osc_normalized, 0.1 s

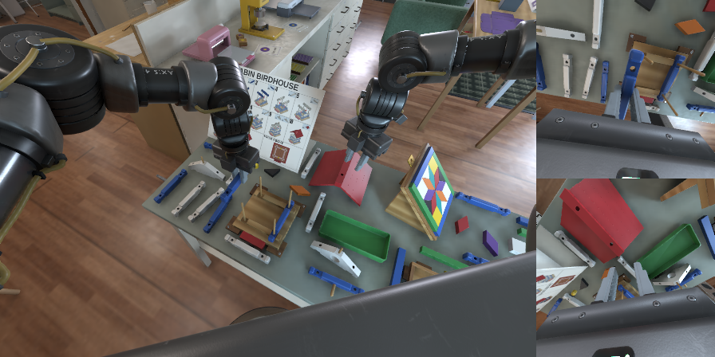R 485 -340 195, 0 0 -100, -92 -38 0, 30. L 519 -18 171, 0 0 -100, -65 -76 0, 17. Base. Head -12 54. Camera 122 -15 696, 58 -12 -81, -21 -98 0

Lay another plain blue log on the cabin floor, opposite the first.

[-0.001, -0.149, 0.022, 0.005, -0.001, -0.097, 0.46, -0.017, -0.054, -0.046, 0.000, 0.000, 0.000, 0.83, 0.000, 0.000, 0.000, 0.000, 0.000]
